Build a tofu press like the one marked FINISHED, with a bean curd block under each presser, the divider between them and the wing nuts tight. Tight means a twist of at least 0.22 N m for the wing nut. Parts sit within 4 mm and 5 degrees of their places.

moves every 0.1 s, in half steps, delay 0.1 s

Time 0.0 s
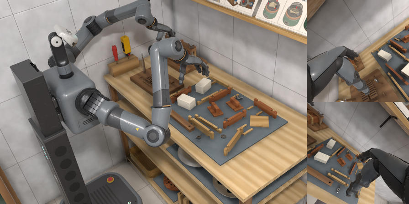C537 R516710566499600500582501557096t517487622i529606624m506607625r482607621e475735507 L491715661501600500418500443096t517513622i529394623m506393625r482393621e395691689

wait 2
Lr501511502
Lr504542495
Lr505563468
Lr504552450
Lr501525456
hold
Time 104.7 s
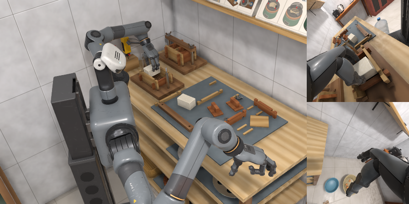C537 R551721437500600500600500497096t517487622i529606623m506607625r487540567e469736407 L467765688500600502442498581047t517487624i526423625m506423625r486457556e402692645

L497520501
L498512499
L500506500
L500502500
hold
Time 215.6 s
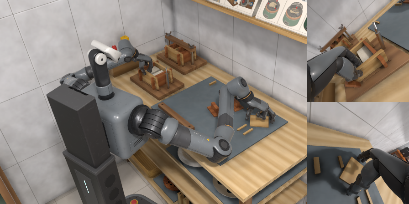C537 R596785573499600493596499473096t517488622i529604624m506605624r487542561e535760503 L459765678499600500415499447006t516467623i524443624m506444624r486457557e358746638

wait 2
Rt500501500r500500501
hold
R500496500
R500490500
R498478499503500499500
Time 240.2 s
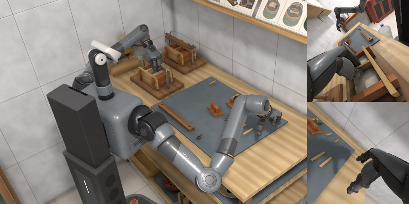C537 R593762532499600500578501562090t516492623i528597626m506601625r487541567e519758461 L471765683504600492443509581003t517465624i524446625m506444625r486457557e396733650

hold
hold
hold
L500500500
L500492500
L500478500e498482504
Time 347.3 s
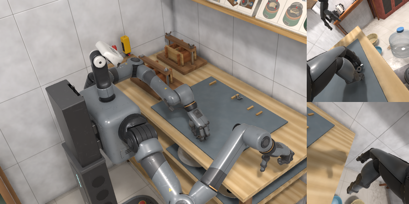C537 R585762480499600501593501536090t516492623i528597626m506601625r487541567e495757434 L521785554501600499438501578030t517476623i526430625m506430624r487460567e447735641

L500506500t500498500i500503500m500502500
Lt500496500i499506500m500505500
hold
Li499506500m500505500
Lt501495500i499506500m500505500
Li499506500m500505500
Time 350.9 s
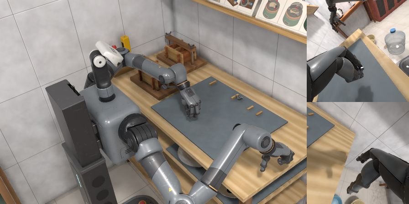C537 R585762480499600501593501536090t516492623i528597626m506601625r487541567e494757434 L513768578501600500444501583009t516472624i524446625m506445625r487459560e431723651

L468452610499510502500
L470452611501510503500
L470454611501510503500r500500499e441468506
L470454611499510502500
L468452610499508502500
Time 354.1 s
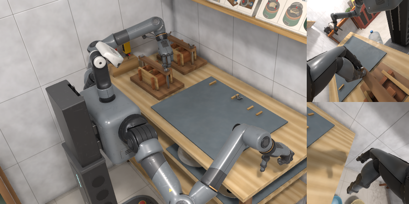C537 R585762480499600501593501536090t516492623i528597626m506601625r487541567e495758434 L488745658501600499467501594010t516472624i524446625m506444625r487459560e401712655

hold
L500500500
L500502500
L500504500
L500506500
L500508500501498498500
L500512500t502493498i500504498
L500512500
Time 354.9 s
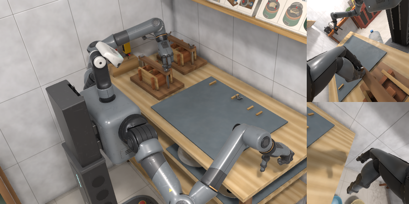C537 R585762480499600501593501536090t516492623i528597626m506601625r487541567e495758434 L488747658502600499466501594010t516472624i524446625m506444625r487459560e401712655

L500510500
L500508500
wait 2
Lt501491498m500503498
Li500505498m500504498r500499499
Lt501490498
Lr500499498
Lt501493499i500504499m500503499r500500499
Lt500498500i500501500m500501500r500501500
Lt500501500i500499500m500499500
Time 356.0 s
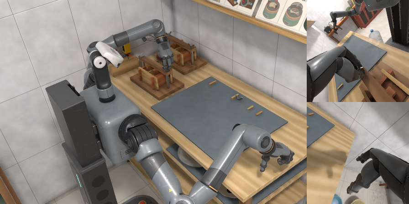C537 R585762480499600501593501536090t516492623i528597626m506601625r487541567e495758434 L488748658502600500466501594010t516473624i524446625m506445625r487458559e400713655

Lt500501500i500499500m500499500r500500501
Lt500502500i500498500m500498500
Lt500502500i500497500m500497500
Lt500505500i501492500m500492500r500500501
Lt501509500i502484500m500486500r500501504
Lt501513499i502482500m500482500r500501505
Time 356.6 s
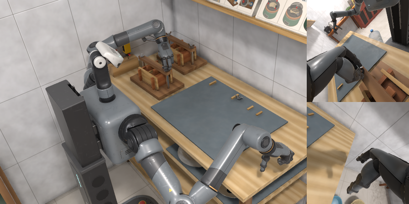C537 R585762480499600501593501536090t516492623i528597626m506601625r487541567e495758434 L488749658502600499466501594021t516477624i525440625m506439624r487458560e400713655

Li502484500m500485500r500501505
Lt500505500
Lt500499500r500500502
Lt500498500
Lr500500501
hold
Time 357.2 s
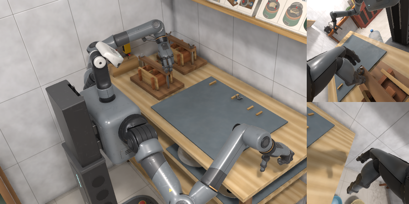C537 R585762480499600501593501536090t516492623i528597626m506601625r487541567e495758434 L488749658502600499466501594048t517486623i526421625m506421625r487460567e400713655

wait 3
L500498500
L501496503
L501494503
L501494503
L506494500502498501500
L526496495502488501500
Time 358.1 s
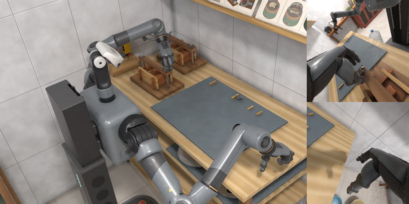C537 R585762480499600501593501536090t516492623i528597626m506601625r487541567e495758434 L488748659502600500466501594048t517486623i526421625m506421625r487460567e401713655

L546498488500476500500e519496501
L547500476500470500500
L534500464501468498500
L513500462501468498500
L495498464501470498500
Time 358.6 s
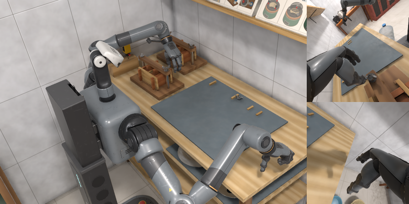C537 R585762480499600501593501536090t516492623i528597626m506601625r487541567e494757434 L498747653501600501444500583050t516488624i526421625m506421625r487460567e403712656

L479500472500470500500t501497500
L467500485498468499500t502496500
L462500504498468499500
L462500524500468500500t504498500
R499498502 L475502541500468500500
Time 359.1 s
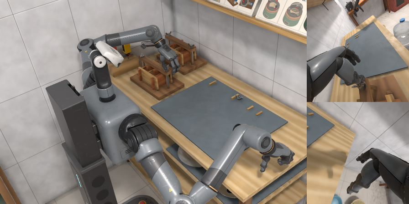C537 R585762479499600501593501536090t516492623i528597626m506601625r487541567e494757434 L492747650501600501423500563044t516482623i526421625m506421625r487460567e389706653

L492504553500468500500t502503501
L513502553500470500500t500505501
L532500543500470500500
L542500524500476500500t497504500
L546500504501484498500
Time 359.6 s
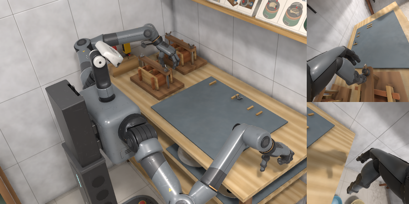C537 R585762480499600501593501536090t516492623i528597626m506601625r487541567e495757434 L494748662501600501408500538049t520487624i526421625m506421625r487460567e386705652

L540500482501492498500t497500499
L529500466t498497499e520498504
L508500458t499495500e503490499
L490500455t500494500
L471500465t502494500
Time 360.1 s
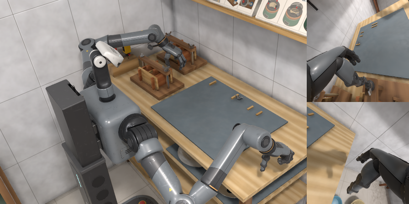C537 R586762480499600500593501536090t516492623i528597626m506601625r487541567e495757434 L501748655501600501406501534051t514489623i526421625m506421625r487460567e391706653

L459500479t503495500
L455500499t504497500
L458502518t504501500
L470502535
L486502546t501505501
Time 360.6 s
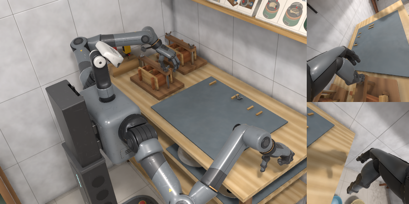C537 R585762479499600501593501536090t516492623i528597626m506601625r487541567e494757434 L492747654502600501406501534042t518480623i526421625m506421625r487460567e382702650

R501500503 L507502546t499506501
R501500503 L526502537t498506501
L540502518t497504500
R501500498 L546502499t497502500
L539500479t497499500
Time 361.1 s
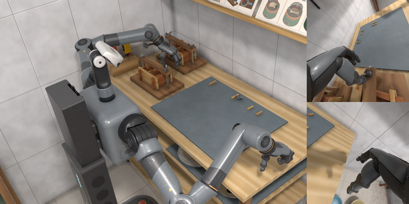C537 R585762480499600501593501536090t516492623i528597626m506601625r487541567e495757434 L496748662501600501406501533051t519489624i526421625m506421625r487460567e387705652

L528498464
L509498456t499495500
R498500499 L490500455t500494499
L473500465t503493499
L459500479
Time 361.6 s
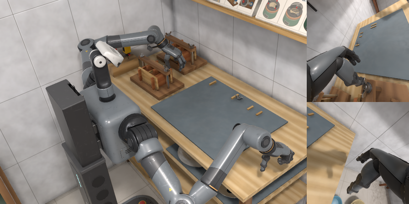C537 R585762480499600500593501536090t516492623i528597626m506601625r487541567e495757434 L500748653501600501406501534049t513487623i526421625m506421625r487460567e390706653

L453500498t505497500
L458502518t504501501
R501498503 L470502535t503504501
R500500504 L486502546t501505501
L508504544499498502500t499506501
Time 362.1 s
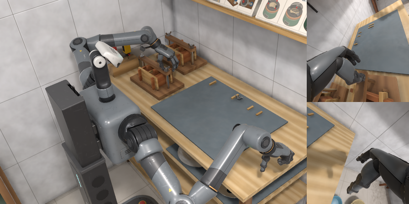C537 R585762480499600501593501536090t516492623i528597626m506601625r487541567e495757434 L491748656502600501406501534043t520481623i526421625m506421625r487460567e381702649

L527502535t497506500
L540500518e537518515
R501500498 L546500499t496502500e538516513
L539500479t497499500e529512509
L527500466t497497500e517506505
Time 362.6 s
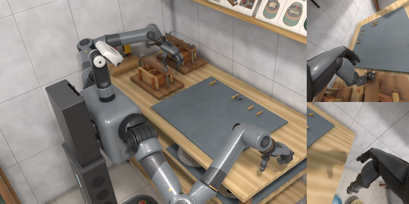C537 R585762480499600500593501536090t516492623i528597626m506601625r487541567e494757434 L499748661501600501406500533053t517491624i526421625m506421625r487460567e389706653

L508500458t499495500
L490500455t500493500
L471500465t503493500
L460500477t505494500
L456500497500500500500t506497500
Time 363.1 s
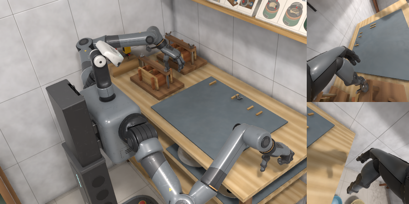C537 R585762480499600500593501536090t516492623i528597626m506601625r487541567e494757434 L498748652501600501406501533046t513484623i526421625m506421625r487460567e388705652

L458500518t505501500
L470502535
R500500504 L486504546t501505500
L508502544t499506500
L527502535t497506500
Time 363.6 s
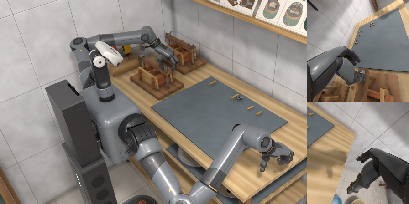C537 R585762480499600501593501536090t516492623i528597626m506601625r487541567e494757434 L491748659501600501406501533044t521482623i526421625m506421625r487460567e381702649

L538502518
R501500498 L543500500t496502500
L536498480
L522500466t497497500
L511500474
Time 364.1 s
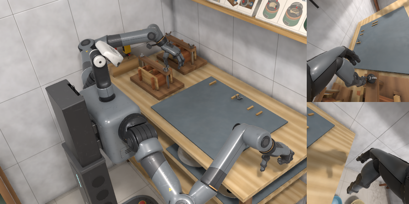C537 R585762480499600500593501536090t516492623i528597626m506601625r487541567e494757434 L500748660501600501406500533053t516491623i526421625m506421625r487460567e390707653

Lt501494501
Lt502493501
Lt503492501
Lt504492500
Lt504493500
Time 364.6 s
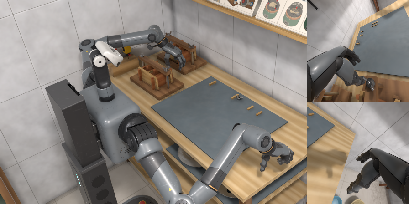C537 R585762480499600500593501536090t516492623i528597626m506601625r487541567e494757434 L501749658501600501406500533050t514488624i526421625m506421625r487460567e391707653

Lt505493500
hold
Lt504494499
Lt504495499
hold
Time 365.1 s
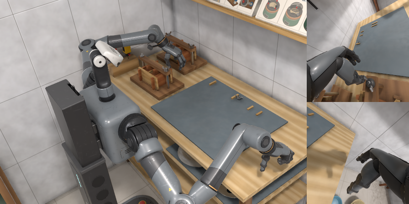C537 R585762480499600500593501536090t516492623i528597626m506601625r487541567e494757434 L501749658501600501406500533046t516484624i526421625m506421625r487460567e391707653

hold
Lt504497500
Lt504498500
L500494496
L500490496
